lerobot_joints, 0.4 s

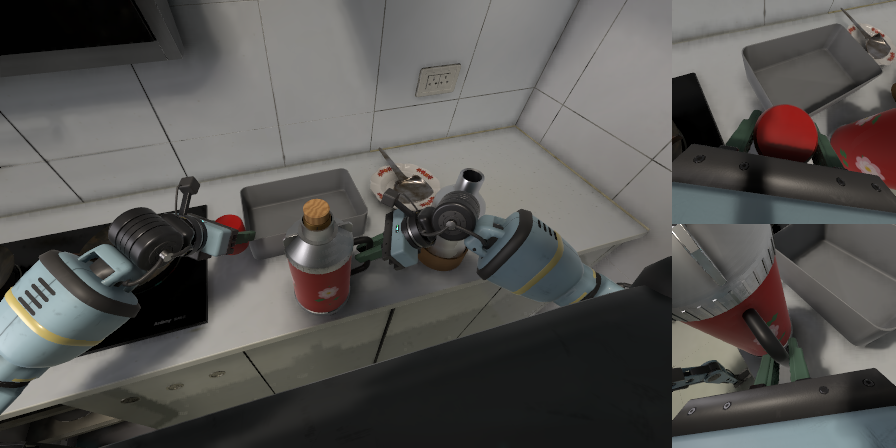R joints 35 46 -33 111 -109 60 -29, 455 -171 101, 31 64 -71, 90 -43 0, 14. L joints 59 31 -55 101 -139 58 18, 563 79 130, 55 -45 -70, -62 -78 1, 62. Torso joints 490. Base. Head -16 49. Camera 125 -21 610, 63 -18 -76, -27 -96 0
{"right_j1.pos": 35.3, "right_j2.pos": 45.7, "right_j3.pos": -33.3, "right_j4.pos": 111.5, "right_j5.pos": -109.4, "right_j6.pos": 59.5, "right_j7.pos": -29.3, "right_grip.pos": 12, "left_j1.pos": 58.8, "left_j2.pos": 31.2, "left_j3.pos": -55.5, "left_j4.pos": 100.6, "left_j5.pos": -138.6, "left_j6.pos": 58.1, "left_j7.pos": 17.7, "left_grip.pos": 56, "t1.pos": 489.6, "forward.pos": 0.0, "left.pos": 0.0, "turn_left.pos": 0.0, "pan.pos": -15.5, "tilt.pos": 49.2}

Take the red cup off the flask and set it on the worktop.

{"right_j1.pos": 35.4, "right_j2.pos": 45.5, "right_j3.pos": -33.4, "right_j4.pos": 111.3, "right_j5.pos": -109.6, "right_j6.pos": 59.5, "right_j7.pos": -29.4, "right_grip.pos": 0, "left_j1.pos": 53.9, "left_j2.pos": 30.5, "left_j3.pos": -56.5, "left_j4.pos": 90.8, "left_j5.pos": -140.1, "left_j6.pos": 47.3, "left_j7.pos": 12.8, "left_grip.pos": 47, "t1.pos": 489.3, "forward.pos": 0.1, "left.pos": -0.1, "turn_left.pos": 0.0, "pan.pos": -15.5, "tilt.pos": 49.2}
